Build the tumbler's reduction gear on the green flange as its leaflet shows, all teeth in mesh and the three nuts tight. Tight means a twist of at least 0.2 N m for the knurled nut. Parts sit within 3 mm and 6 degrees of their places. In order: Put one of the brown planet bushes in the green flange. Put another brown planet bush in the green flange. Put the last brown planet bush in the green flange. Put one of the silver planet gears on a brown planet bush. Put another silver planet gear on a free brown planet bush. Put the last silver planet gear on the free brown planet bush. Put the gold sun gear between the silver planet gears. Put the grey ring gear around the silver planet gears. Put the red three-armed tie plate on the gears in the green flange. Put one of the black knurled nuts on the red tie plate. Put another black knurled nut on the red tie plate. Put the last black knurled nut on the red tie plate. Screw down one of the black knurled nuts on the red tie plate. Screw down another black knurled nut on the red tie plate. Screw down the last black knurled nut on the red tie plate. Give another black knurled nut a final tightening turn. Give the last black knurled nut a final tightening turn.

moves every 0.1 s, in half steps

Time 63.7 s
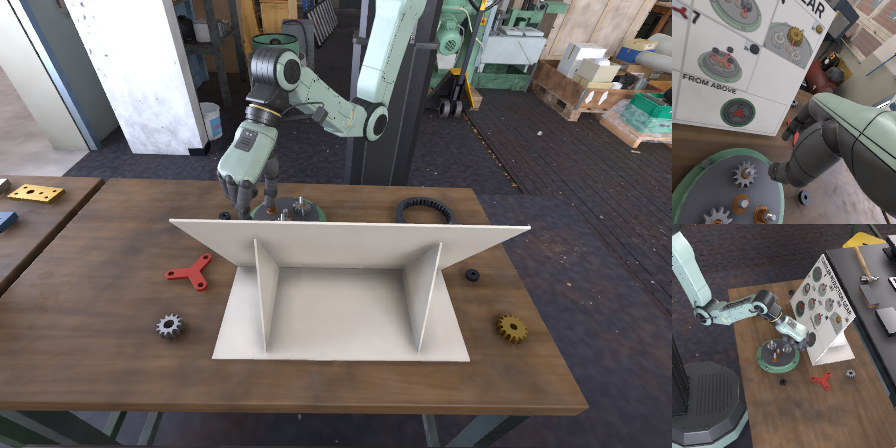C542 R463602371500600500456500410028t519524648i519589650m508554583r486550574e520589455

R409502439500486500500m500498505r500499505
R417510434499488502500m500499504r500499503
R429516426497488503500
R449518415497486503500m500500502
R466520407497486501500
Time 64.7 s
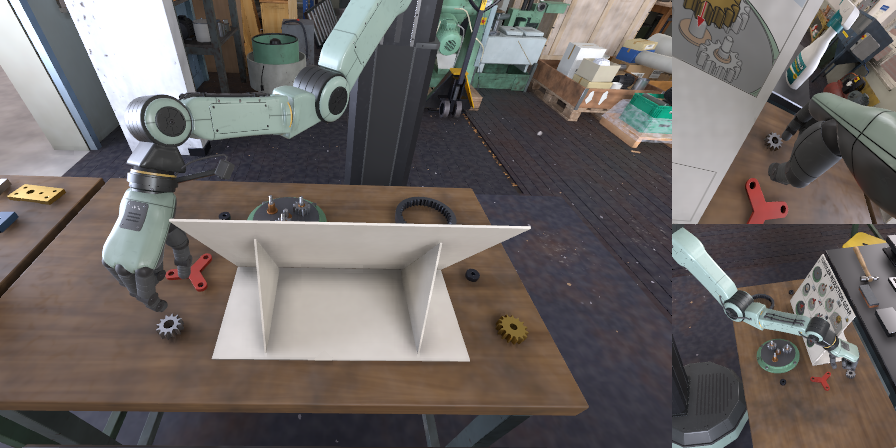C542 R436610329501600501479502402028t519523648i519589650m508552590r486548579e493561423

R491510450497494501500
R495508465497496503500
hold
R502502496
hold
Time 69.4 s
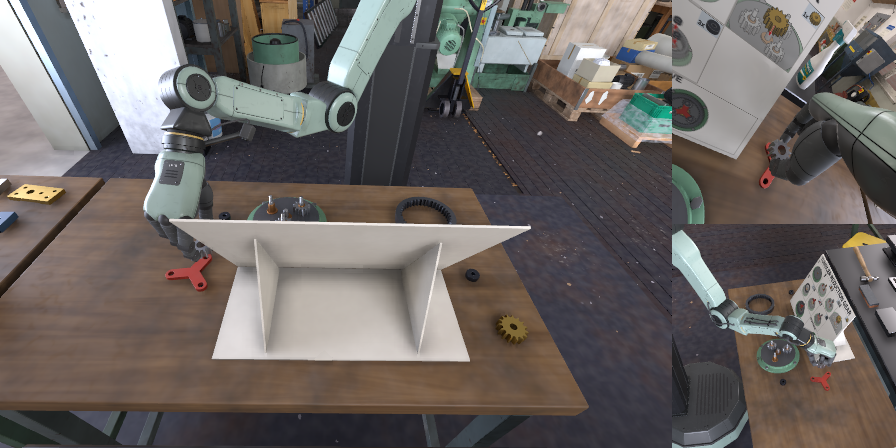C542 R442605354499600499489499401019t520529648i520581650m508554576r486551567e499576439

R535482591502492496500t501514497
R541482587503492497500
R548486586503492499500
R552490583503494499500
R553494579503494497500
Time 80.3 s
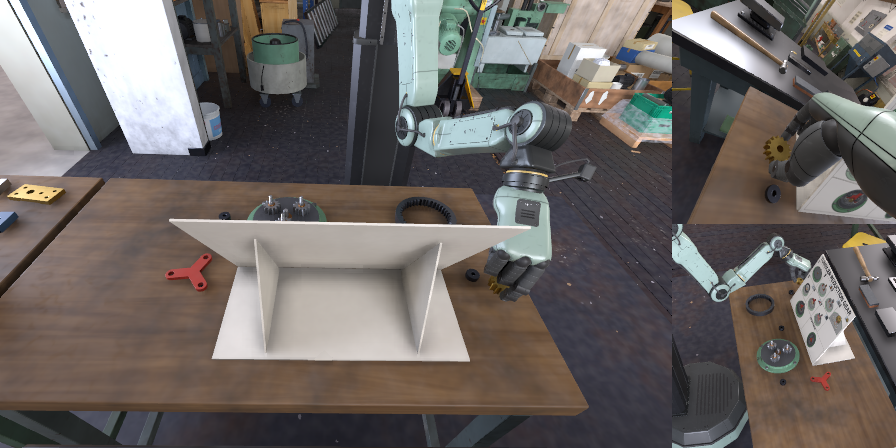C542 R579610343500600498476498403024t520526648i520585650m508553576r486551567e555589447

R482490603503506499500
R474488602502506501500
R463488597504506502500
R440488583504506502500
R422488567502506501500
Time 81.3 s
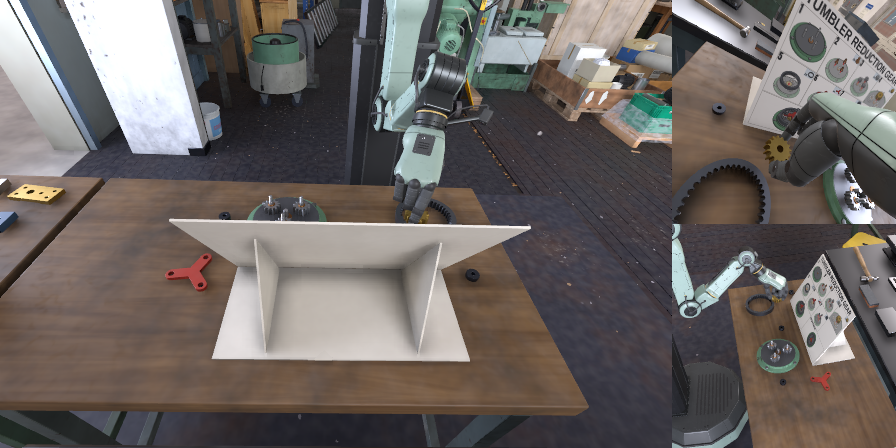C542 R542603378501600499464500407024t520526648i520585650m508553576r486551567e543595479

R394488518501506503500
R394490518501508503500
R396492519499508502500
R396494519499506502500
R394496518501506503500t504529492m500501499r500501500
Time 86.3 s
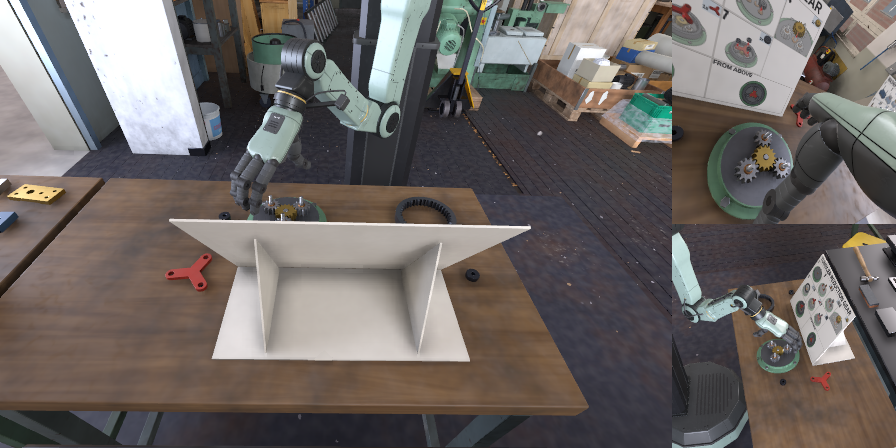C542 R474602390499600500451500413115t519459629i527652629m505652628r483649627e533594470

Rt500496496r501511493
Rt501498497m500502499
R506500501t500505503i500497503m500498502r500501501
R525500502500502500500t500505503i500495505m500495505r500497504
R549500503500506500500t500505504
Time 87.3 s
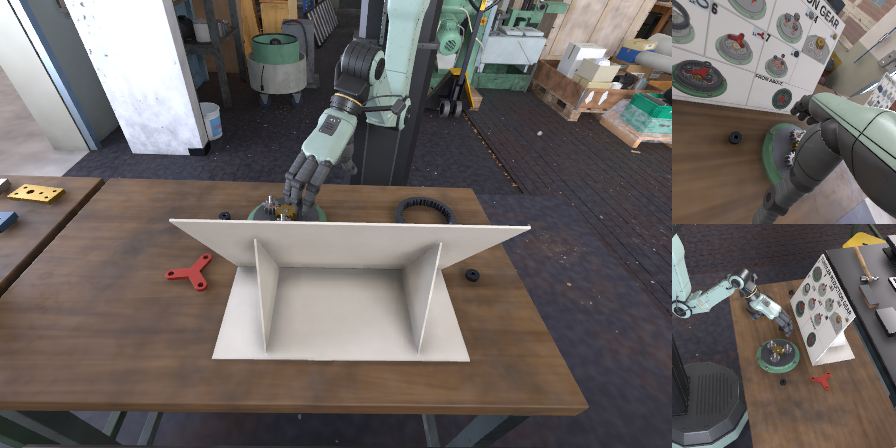C542 R503603392499600499442499418115t520466635i527645635m505647635r484647632e544595483

R589510505501506498500t500501501i500499501
R585512506502506496500t500504502i500496503m500497502
R581512504502506496500t500500499i500500499m500499501
R579512503501506498500t500500499i500501499
R578512505501506498500m500501499
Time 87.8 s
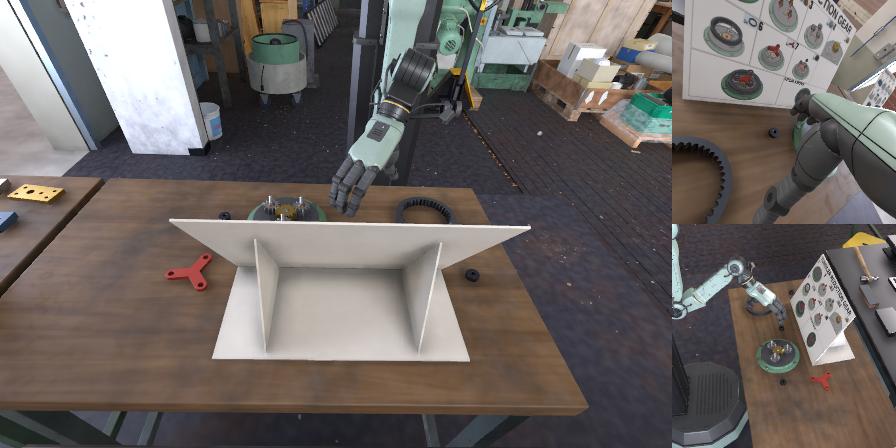C542 R526606394499600500437499422115t520467635i527645635m505645637r484647632e543594492

R578512505499506497500
R581512504501506498500
R581512504501508498500
R581514504502508496500
R576512504502506496500
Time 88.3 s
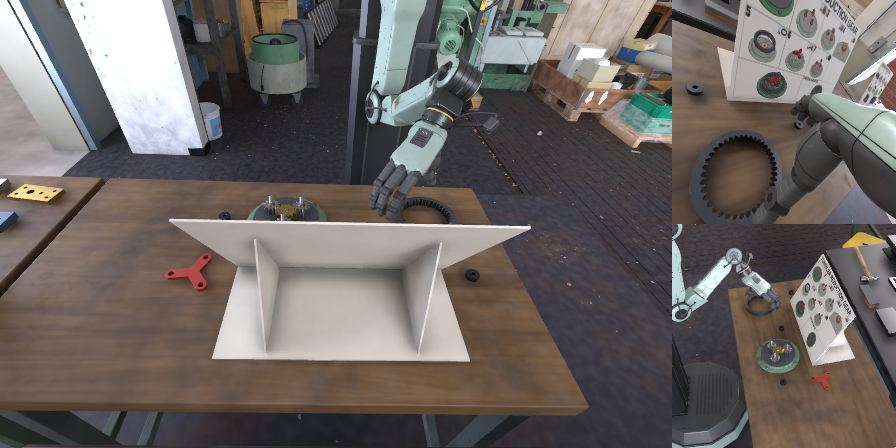C542 R548609395499600499431499427115t520467635i527645635m505646636r484647632e539594491

R568510503502504496500
R555508504503504497500
R539506501
R520504500501500498500
hold
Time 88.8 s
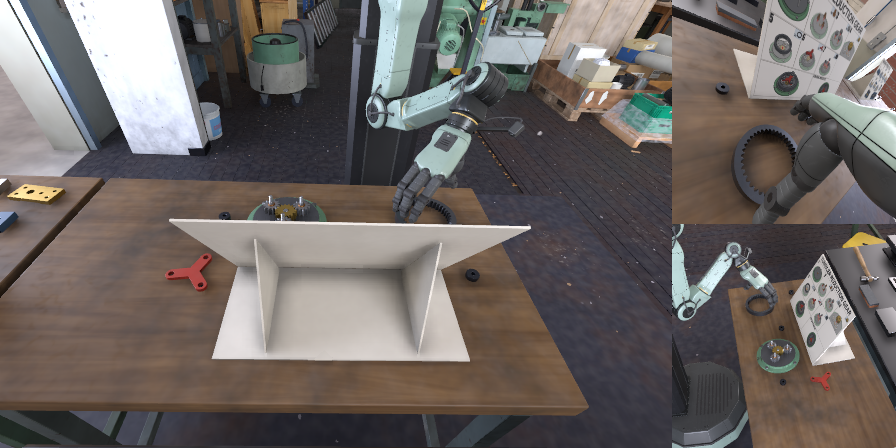C542 R559611396500600500429500429115t520467635i527645635m505646636r484647632e540595485

hold
hold
R497516501
R497534503
R497542503
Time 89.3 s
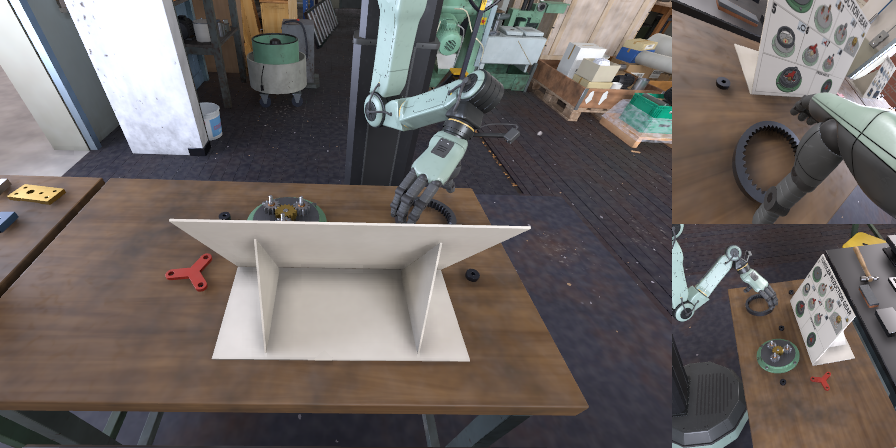C542 R559616396500600500430500429115t520467635i527645635m505646636r484647632e539595488

R499542502
R500536500
R500528500
R500514500
hold
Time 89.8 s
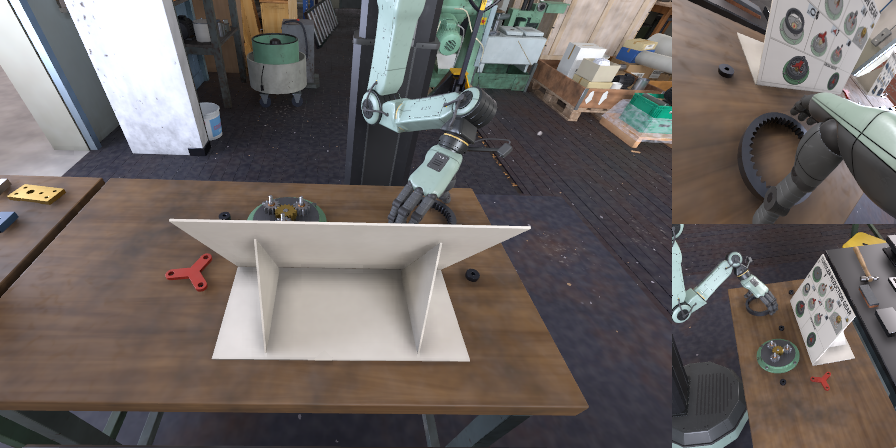C542 R559623396500600500430500429115t520467635i527645635m505646636r484647632e537594491

hold
Rt500499500i500498501m500499501r500498502
Rt500503502i500495504m500496504r500494504
Rr500494504
Ri500496504m500495504r500494504
Ri500495504m500494504r500495504
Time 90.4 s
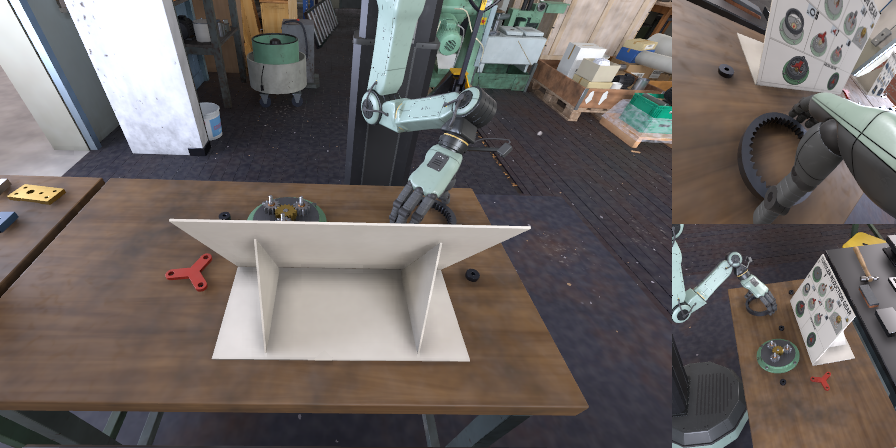C542 R559623396500600500430500429115t520469637i527640640m505641640r484640637e537594491

Ri500495504r500496503
Ri500494504m500495503r500495503
Ri500494504m500495503r500495503
Ri500498501m500495503r500496503
Rt500503502m500496503r500496503
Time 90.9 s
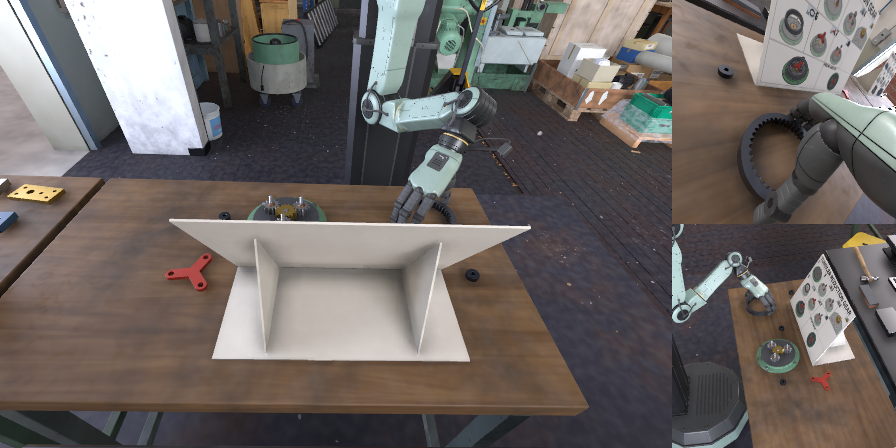C542 R559623396500600500429500429115t520470637i527635644m505634645r484633642e537594491

Rt500505503m500501500r500496503
Rt500505503m500501499r500495503
Rt500506503r500494502
Ri500494502m500495501r500498501
Rt500513504i500488504m500491502r500498501
Rt500523506i500482506m500488503r500496501
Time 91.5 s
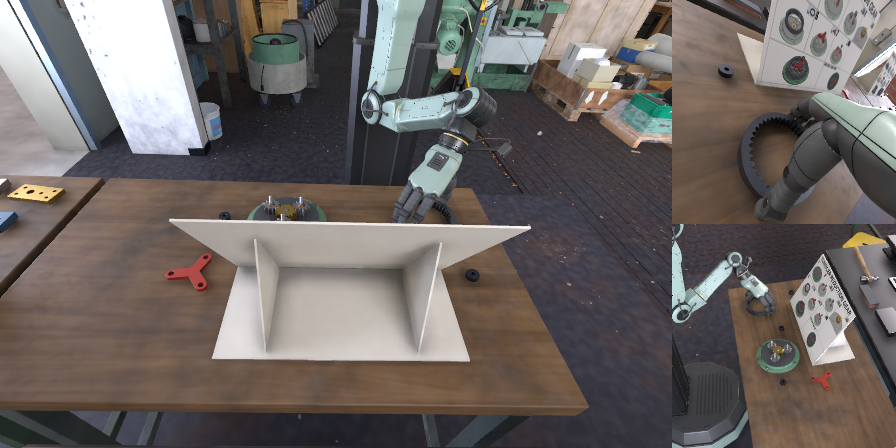C542 R559623396501600500430500429115t520477642i527634644m505633645r484628645e537594491

R500502500t500526507i499481506m500488503r500496501
R500502500t500525506r500498500
Rr500497501
Rt500524505
Rr501496501
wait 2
R498482499
R494462498t499522505
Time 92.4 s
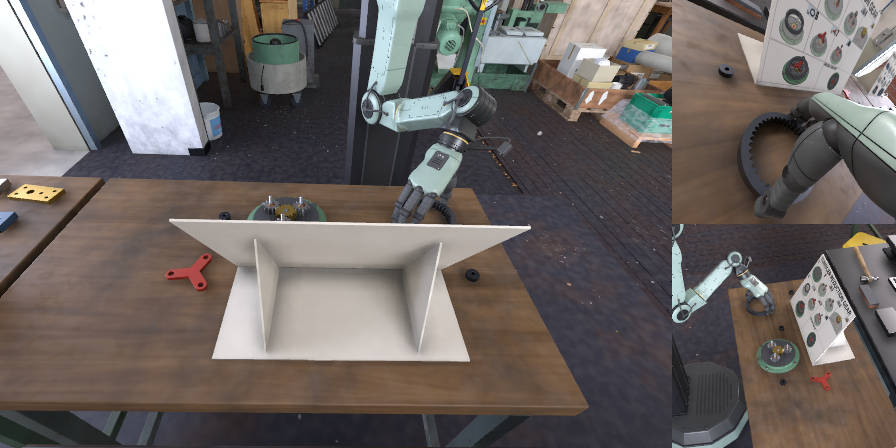C542 R559622397501600500430501429115t521478643i527635644m505634646r484627645e537594491

R474448495
R450440496500502500500
R426450495t496522505i500480506m501487502
R412466493
R407478493
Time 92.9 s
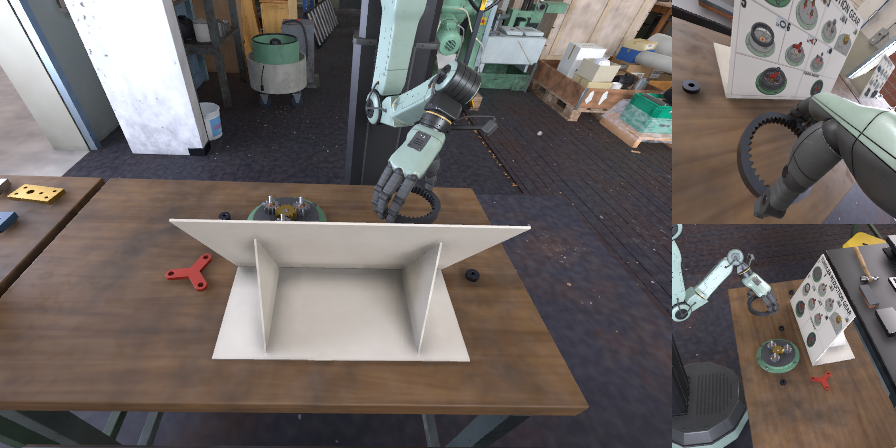C542 R543610395501600501429502429115t521478643i528635644m505634646r484627645e540594491

R409478494
R411478495
R412478493
R408478491t497521504
R405478492
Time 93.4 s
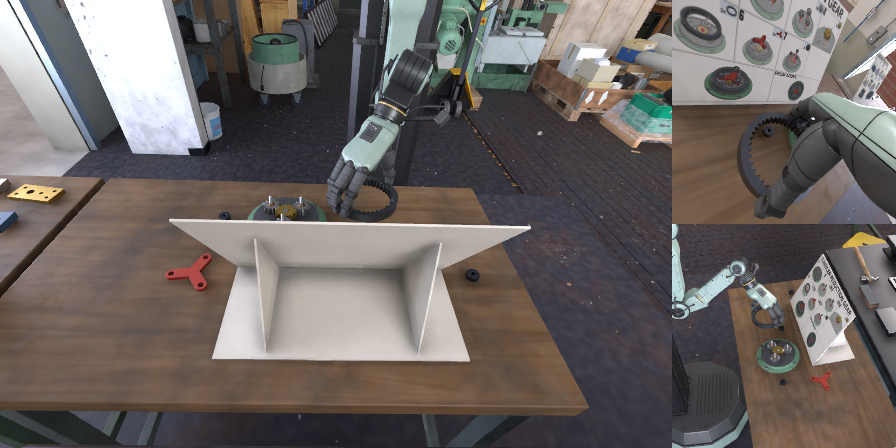C542 R518606393502600501429502429115t520478643i528634644m506634646r484627645e543595489

R405480492498502504500
R404482491
R402482491
R404486491
R412490493
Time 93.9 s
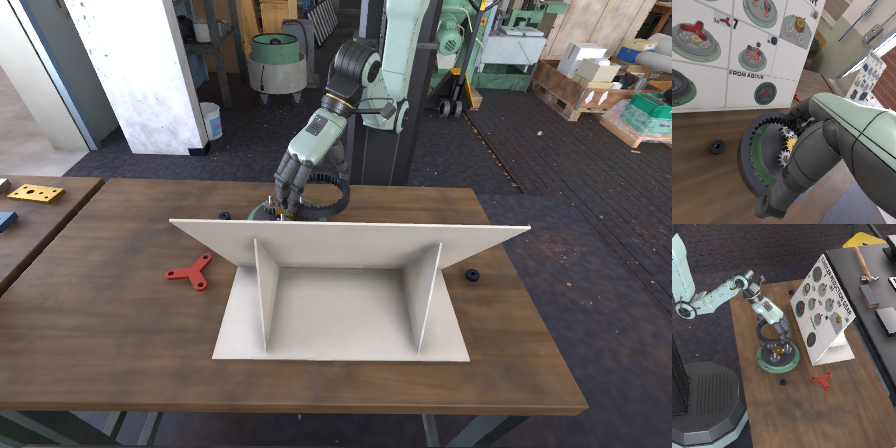C542 R491602391501600500429501430115t520478643i528635644m506634646r484627645e541595477

R423494493
R440498494t497519504i498480505r501495501
R456504496
R473504497
R490498498
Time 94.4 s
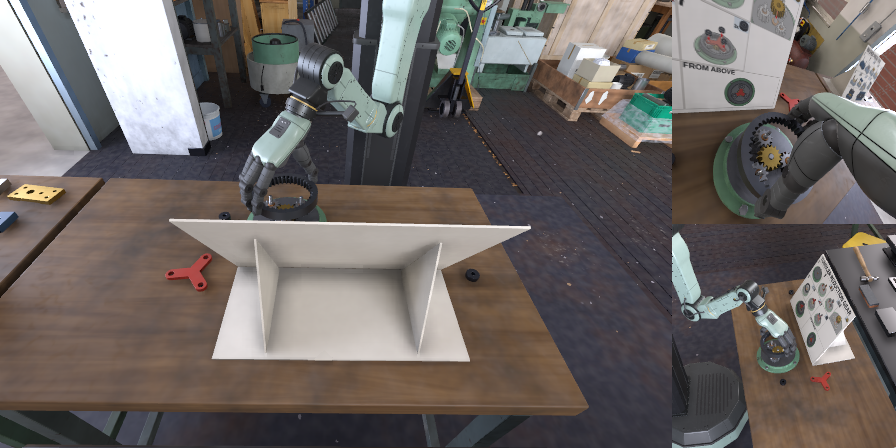C542 R476604390501600500429501430115t520478643i527634644m505634646r484627645e536594471

hold
hold
hold
R502506501t496518504i499480506
R502516501500498500500
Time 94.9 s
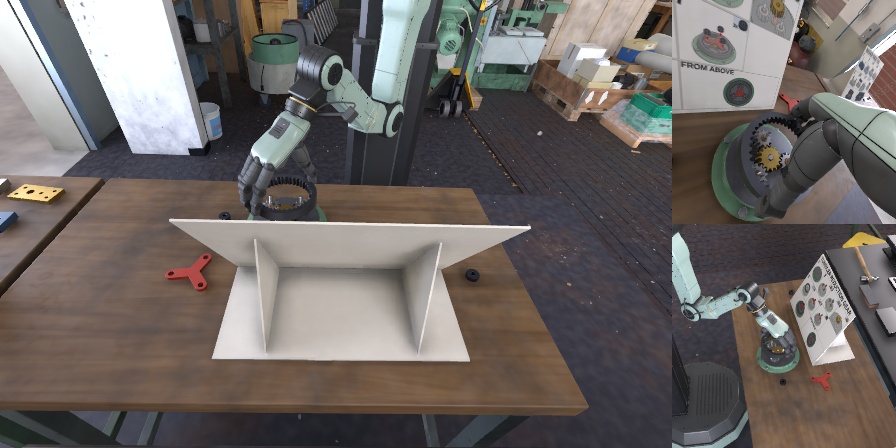C542 R475605389500600500429500430115t520478643i527634644m505634646r484627645e536594472

R502520501
R502520501
R502516501
R500512500
R500508500
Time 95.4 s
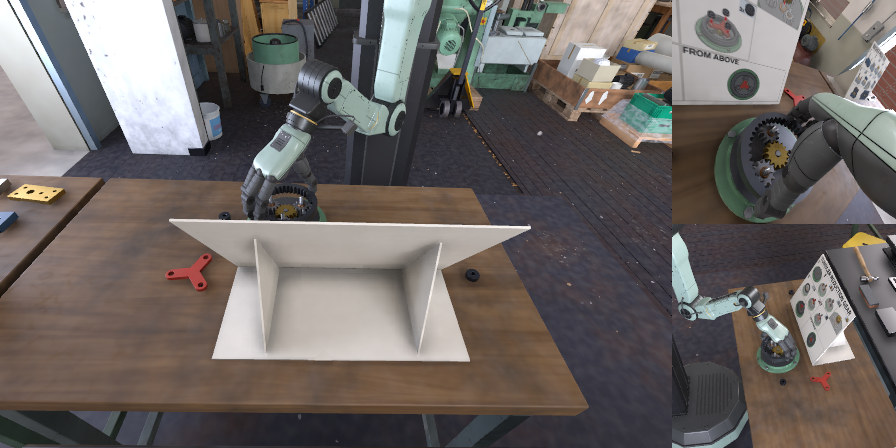C542 R476611389501600500429501429115t520477643i527634644m505633646r484627645e538595475

R502504501
R502502501
R500500500t496517504r501495501
R499498502
hold
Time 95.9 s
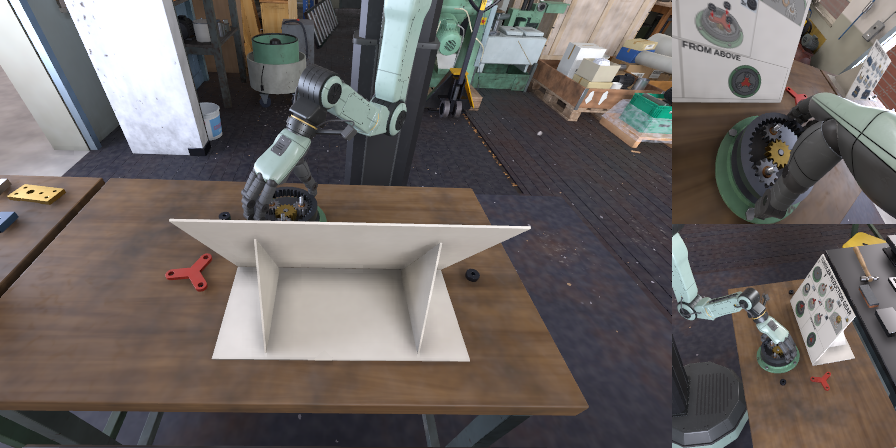C542 R476613389500600500429500429115t520477642i527634644m505633646r484627645e539595476

hold
hold
hold
R502500501
R502506501
R500510500
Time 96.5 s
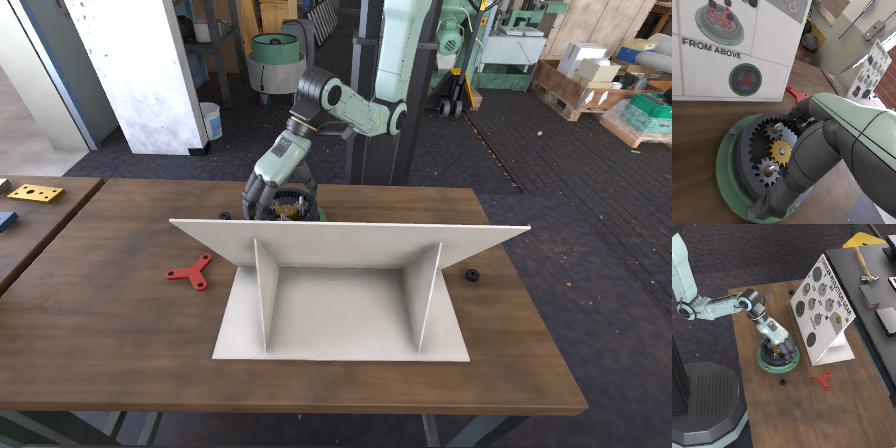C542 R476614389501600500429501429115t520477642i527634644m505633646r484627645e539595476

R500510500
R502506501
R500500500
R500496500
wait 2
R500502500t500509502i499490503m500493501r501497501
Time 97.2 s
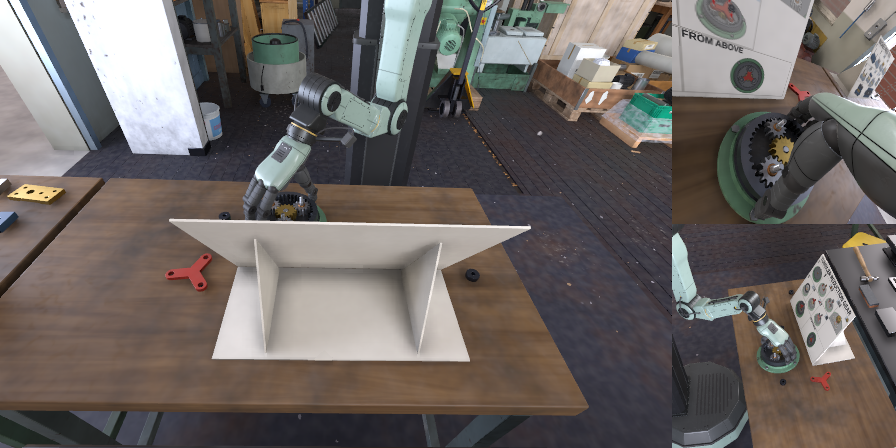C542 R476617389501600500429501429115t520477642i527634644m505633646r484627645e540595477

R500504500t501500500i500500501m500500501r500500501
Rt500499500i500501500m500501500r500501500
Rt500499499i500500499m500501499r500501499
R500502500i500500499
R502498501t500500499i500501499m500501499r500502498
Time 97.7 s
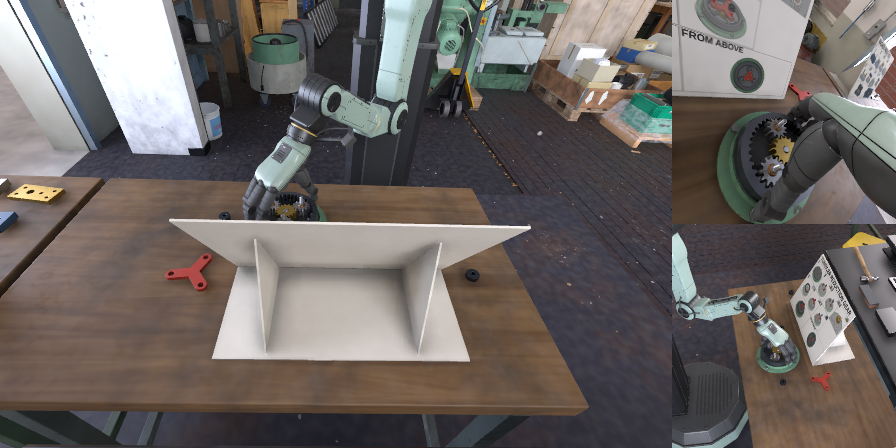C542 R476617389501600500429501429115t520474641i528636643m505635645r484628644e540595477

R501484503t500496497i500505496m500505496r500505497
R499468502t501493494i500509493m500506494r500511493
R500456500t499494495m500509492
R501450498t499496497i500504497m500506495r500508494
R500448500t499497499m500503499r500507495
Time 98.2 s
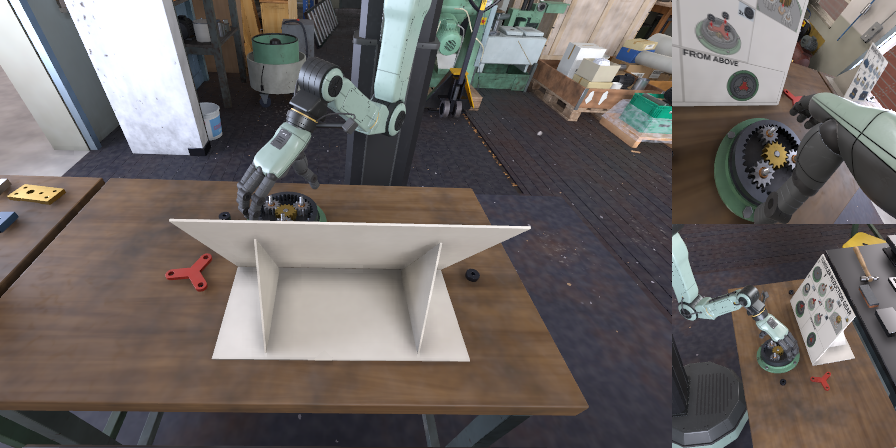C542 R476608389500600500429500429115t518469637i528645636m505644637r484639637e537595474

R500454500
R500474500
R500490500
hold
hold
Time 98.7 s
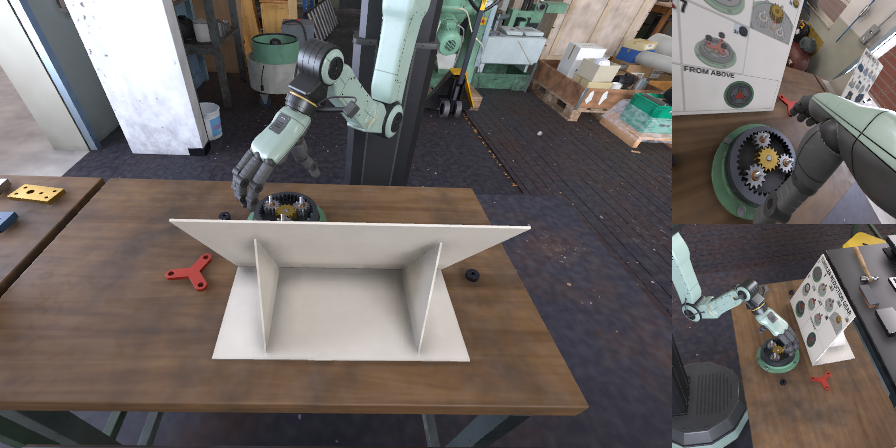C542 R476602390500600500429500429115t520469637i528644637m505644638r484644633e535594470

hold
Rt500502502i498497503m500491502r500498501
Rt500507505i495491507m500461502r500472506
Rt500513508i493489508m501423479r500427493
Rt501515508i494486508m502423456r502413463
Rt500512506i496488506m502450452r503437444
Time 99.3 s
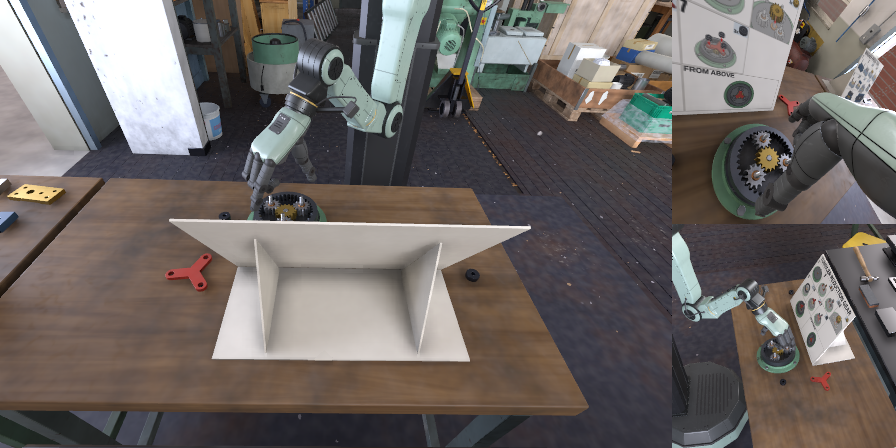C542 R476602390500600500429500429095t520482645i520631646m507561610r484561615e535594470

Rt501507503r503474454
Rt500503502i500496502
Rm500499496r501499493
R497500497t499507502i500498501
R485500485t500510501i500496501
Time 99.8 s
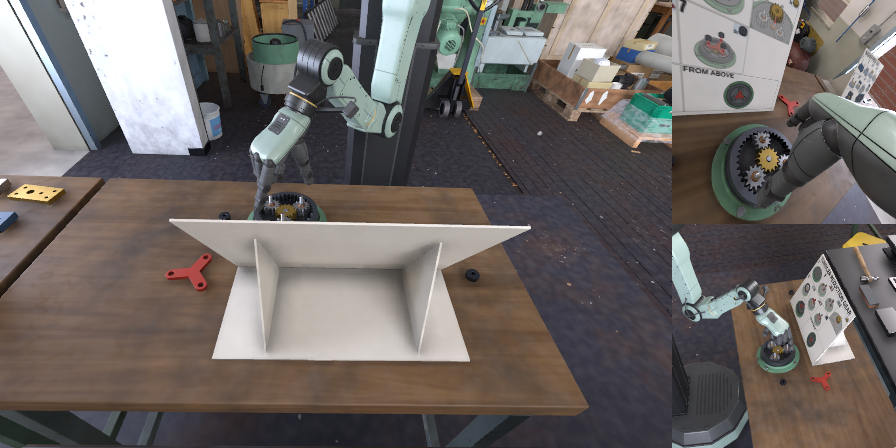C542 R475602389500600500429500429079t520490648i520623649m507552590r487549580e535594470

R470500470500502500500t500511501i500493501
R453502452500504500500t500510500i500491501
R443506441500504500500t500509500i500490500
R434512435500504500500t500510500i500490500
R430516431499504502500t500510499i500490500
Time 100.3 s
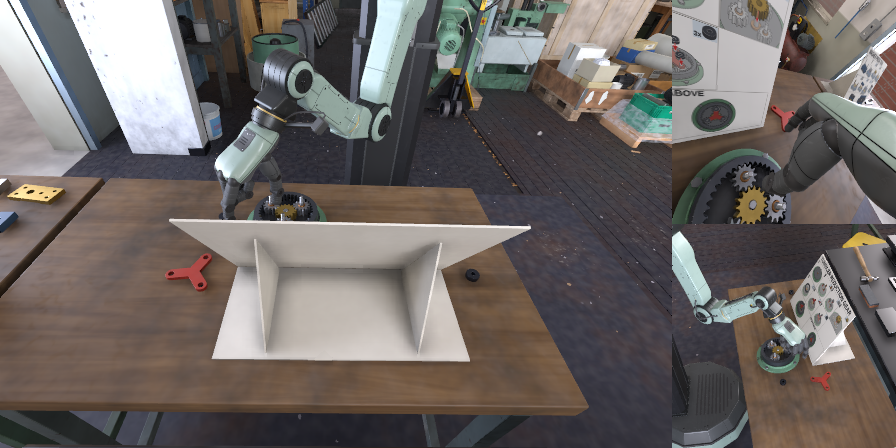C542 R460604374501600501427502432055t520506649i520608650m507552589r487549580e525591458

R430524429499504502500t500510493i500490496
R432530430499504502500t501511486i500489490
R434534435497506503500t501509484i501489485
R437536438497506503500t501506487i502491484
R445532446t501506492i502491490
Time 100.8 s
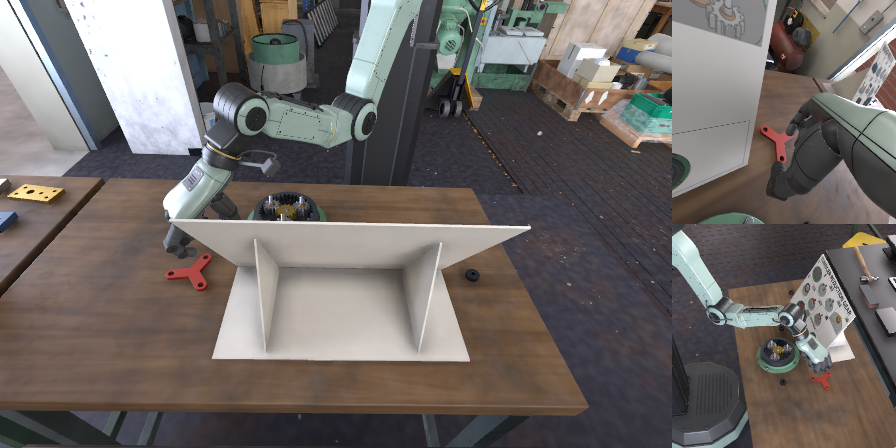C542 R442613355501600501424502435031t521521631i522590633m507552589r487549580e513583443

R454526454498502504500t501508496
R466522464498504504500t501505498
R476516475t500502500i500496500
R488508488
R497502497497500501500t500501500i500498500
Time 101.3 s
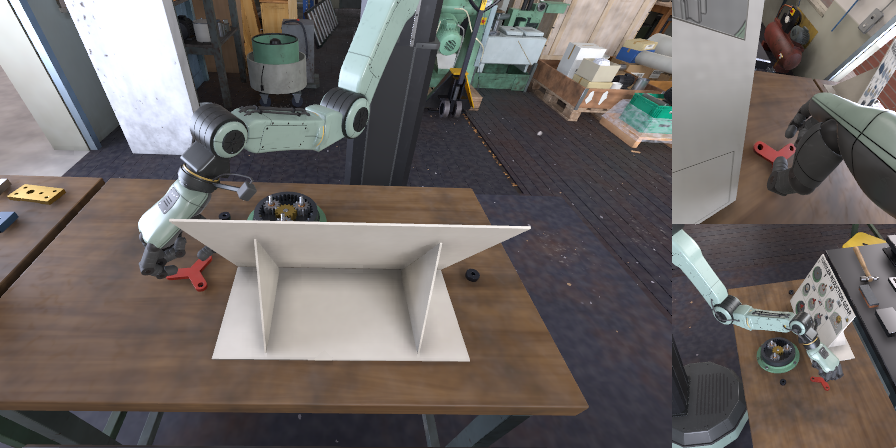C542 R435617348500600501423501436022t522527629i523583631m507552589r487549580e507578436

Rt500500499
Rt501503499i501496499m500500499r500500498
R500502500t500502500i500499500m501500500r500500499
R501518503i500498499
R505536504i500502500m500500501
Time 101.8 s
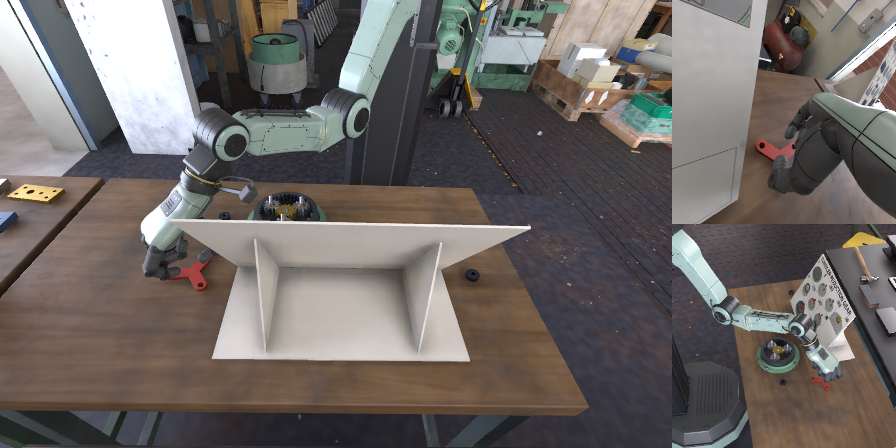C542 R435620349500600500423500436019t522529629i523581630m508552589r487549579e508578437

R503538503
R502530501
R500518500
R500506500
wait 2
R502504501
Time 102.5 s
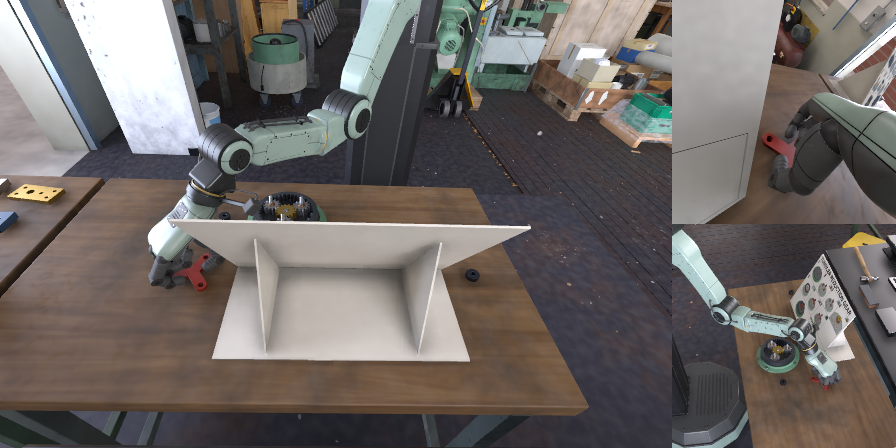C542 R435626349500600500423500436019t522529629i523583630m508552590r487549579e509579438

R502508501
R502508501
R500506500
R500504500
R500502500
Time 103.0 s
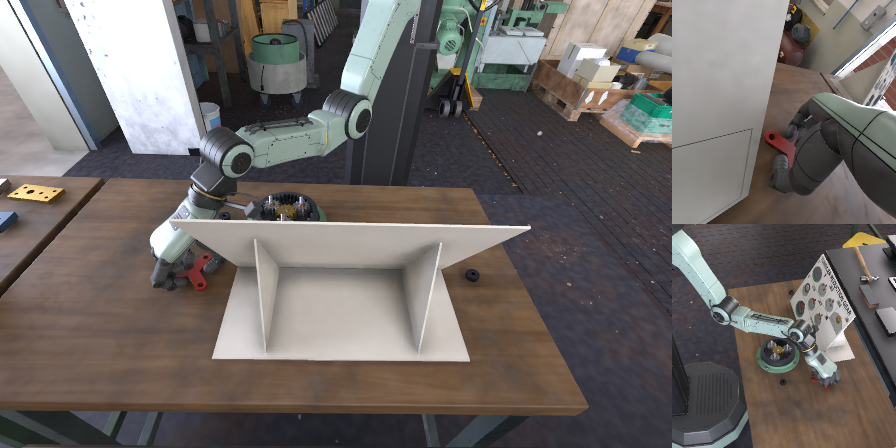C542 R435627349500600500423500436019t522529629i523583630m508552590r487549579e509579439

hold
Ri499500501
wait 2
Rt500503500i500497501
Rt500505500i501495500
hold
Rt500503500i501495500
Rt500502500i500495500
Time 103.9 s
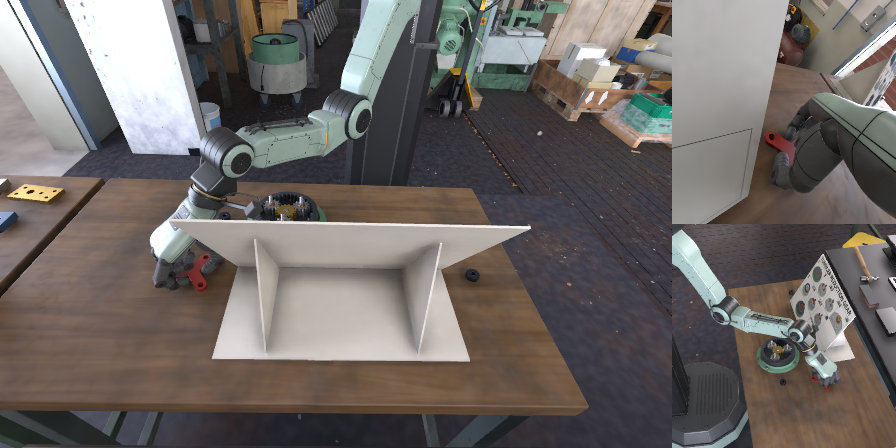C542 R435627349500600500423500436012t522534629i524578630m508552590r487549579e509580439

hold
Rt500502500i500500501
Rt500503500
Rt500503500
Rt500501499i500497499m500500499
Rt501507496i501491496m500500497r500500497
Rt501512493i502485493m500500496
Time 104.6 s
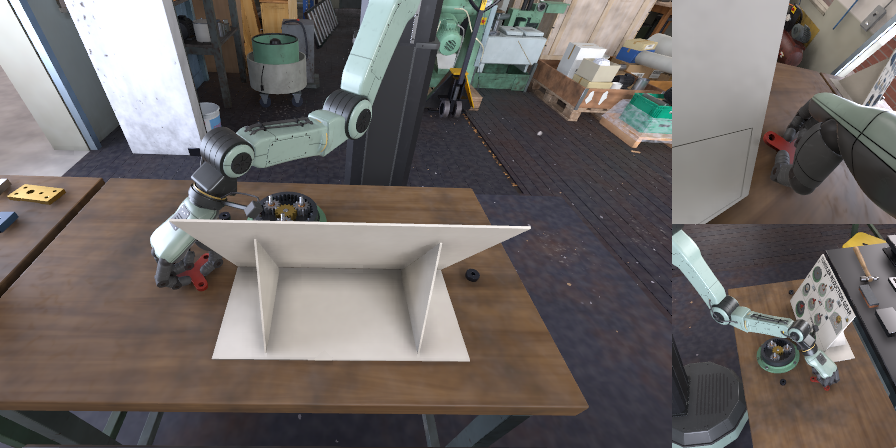C542 R435628349500600500423500436007t522537628i524574630m508552589r487549579e509580439

Rt502514493i503486493m500500496r500500496
Rt502515494i503485494m500500496r500500497
Rm500500496r500500497
Ri502485493m500500496r499500497
Rt501515493m500500496r499500497
